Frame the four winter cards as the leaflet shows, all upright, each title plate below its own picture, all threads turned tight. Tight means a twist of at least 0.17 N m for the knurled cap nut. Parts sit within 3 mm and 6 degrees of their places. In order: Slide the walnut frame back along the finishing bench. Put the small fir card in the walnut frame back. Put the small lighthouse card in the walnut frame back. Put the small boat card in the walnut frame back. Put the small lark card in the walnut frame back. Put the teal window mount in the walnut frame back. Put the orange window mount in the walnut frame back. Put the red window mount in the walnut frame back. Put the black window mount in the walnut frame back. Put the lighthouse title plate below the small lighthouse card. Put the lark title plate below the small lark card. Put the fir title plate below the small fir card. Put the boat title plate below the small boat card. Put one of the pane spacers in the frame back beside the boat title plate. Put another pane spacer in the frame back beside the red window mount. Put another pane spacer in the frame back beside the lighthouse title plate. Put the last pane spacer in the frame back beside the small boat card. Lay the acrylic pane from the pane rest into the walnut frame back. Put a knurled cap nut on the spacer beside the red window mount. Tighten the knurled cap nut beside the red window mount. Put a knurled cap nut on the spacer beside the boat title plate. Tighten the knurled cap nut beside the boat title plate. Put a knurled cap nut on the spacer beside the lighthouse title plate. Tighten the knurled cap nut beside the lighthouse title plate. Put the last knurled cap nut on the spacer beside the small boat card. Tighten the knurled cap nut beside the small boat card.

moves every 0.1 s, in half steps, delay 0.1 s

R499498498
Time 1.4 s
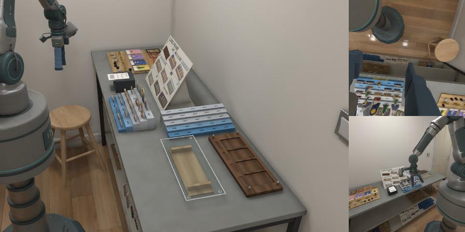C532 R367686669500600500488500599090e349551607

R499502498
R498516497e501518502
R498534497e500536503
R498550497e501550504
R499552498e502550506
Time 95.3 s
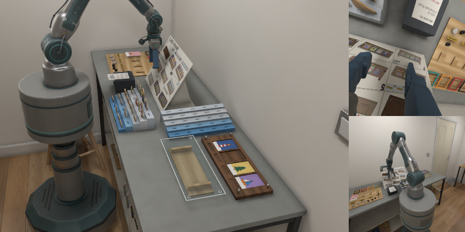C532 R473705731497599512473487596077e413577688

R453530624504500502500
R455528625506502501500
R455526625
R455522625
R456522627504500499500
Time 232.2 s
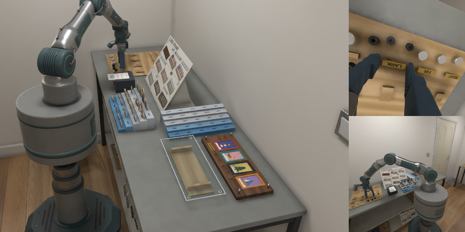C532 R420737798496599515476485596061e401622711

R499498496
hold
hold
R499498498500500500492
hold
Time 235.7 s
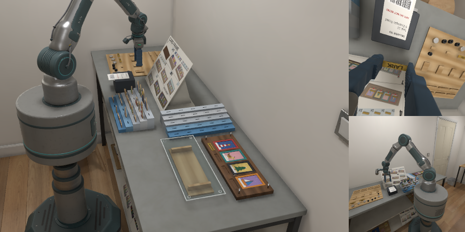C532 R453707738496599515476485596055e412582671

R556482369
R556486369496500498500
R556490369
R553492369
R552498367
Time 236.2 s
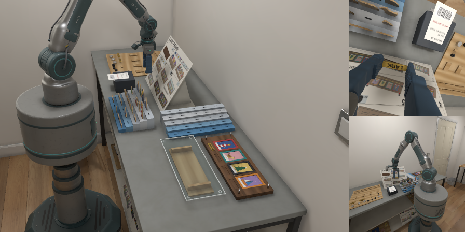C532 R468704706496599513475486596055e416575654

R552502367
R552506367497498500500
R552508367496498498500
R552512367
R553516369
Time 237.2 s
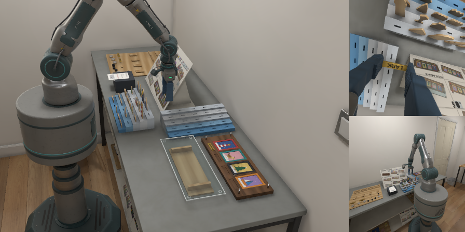C532 R496710641497599512474488596055e432578627

R569524377
R573524379
R575524380496500498500
R577524383
R578522385
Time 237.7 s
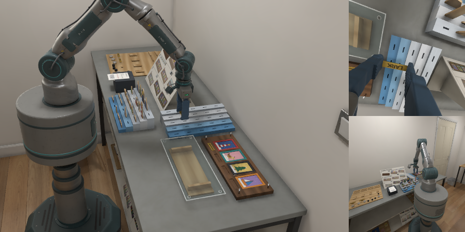C532 R514716611497599511473489596055e445589612

R582520387
R584522389
R586524392496498498500
R582524397
R572524413
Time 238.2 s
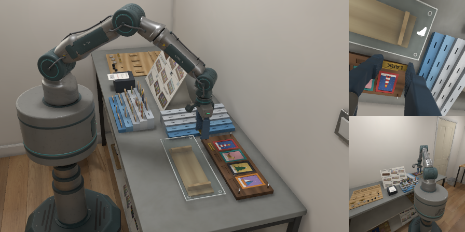C532 R535722582497599510473490596055e458608598

R558526431
R539526455
R524522472
R512514486
R505510494
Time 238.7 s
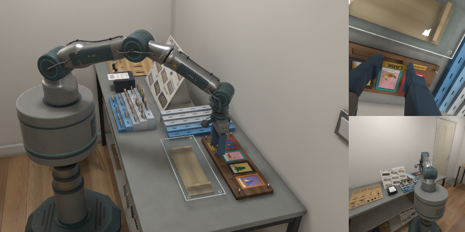C532 R548729566497600509472491596055e465629589

R502504499
hold
hold
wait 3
R496496505
hold
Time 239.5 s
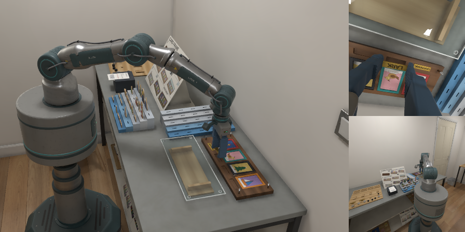C532 R549730565498600508472491596055e466631589

R496496505
hold
hold
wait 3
R497512502
R497524502
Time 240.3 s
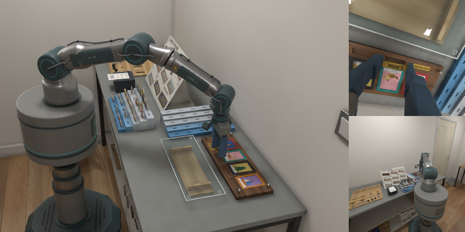C532 R549730566498600508472491596055e466631589

R498530504502498499500
R500520503
R497516502
R496508501500500500500
R497502502
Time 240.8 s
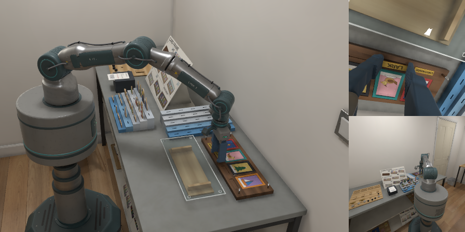C532 R549737566498600509471491595055e467634589

R498498501
hold
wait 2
R497496502500500500503
hold
hold
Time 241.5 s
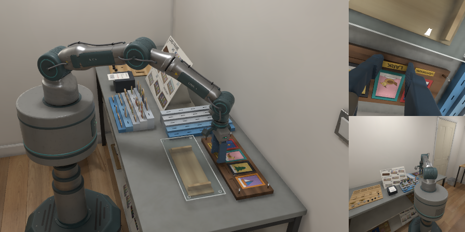C532 R549737566498600509471491595055e467635589

hold
R497498500
R500498497
R502496496
R503496498
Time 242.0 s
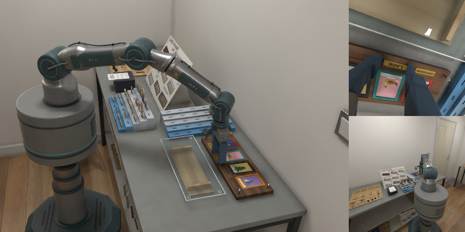C532 R549737566498600509471491595058e467636588

R502488499
R500472500
R498458501
R496458501
R497468502
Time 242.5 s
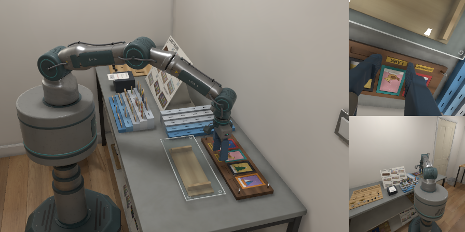C532 R550732565498600509471491595058e467635588

R498478501
R497488502
hold
hold
R498496501
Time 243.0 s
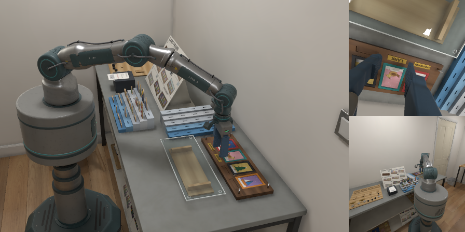C532 R550729565498600509471491595058e466632589

hold
hold
R490478513
R478456527500500500503
R459438559500500497500
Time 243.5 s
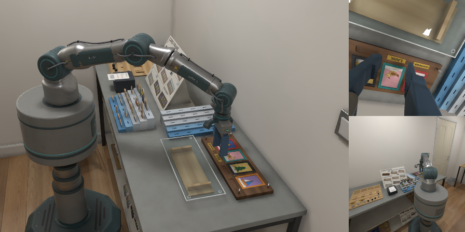C532 R549725567498600509471491595058e465627590

R441438585
R429446605500502497500
R426454611503502498500
R424464615503502498500
R426468617
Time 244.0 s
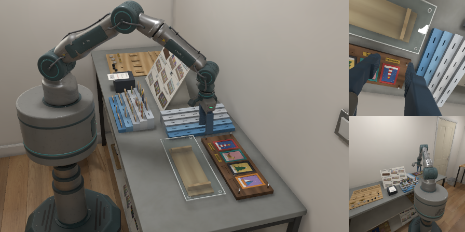C532 R534714589501599510472491596061e455604600

R425472620503500498500
R428474620
R428478620503502498500
R429480622
R429482622504502499500
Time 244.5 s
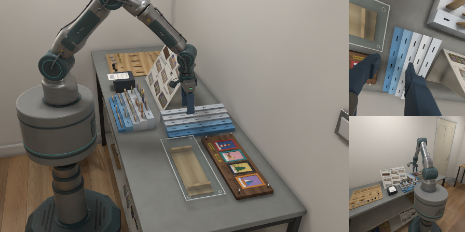C532 R516708618504599511473490596061e441585615

R429484622504500499500
R429486622503500498500
R432486622503500498500
R433488624503502498500
R435490622
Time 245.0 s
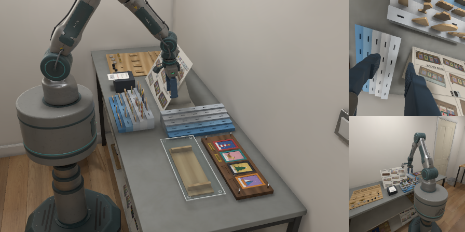C532 R498705649506599513473489596061e428576628

R433492624503500498500
R436492624503500498500
R436494624503500498500
R436496624504500499500
R437496626505500496500
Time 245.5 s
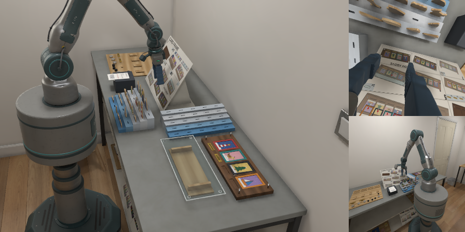C532 R482704680508599514474489596061e417572640

R437496626
R439498627503502498500
R440500626504502499500
R440500626506500498500
R440502626
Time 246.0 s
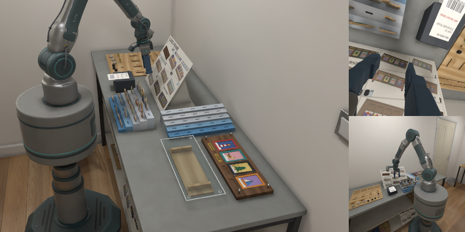C532 R466704711511598515475488596061e411573653

R441502628503500498500
R441506628503502498500
R441506628
R441508628505500496500
R443510629
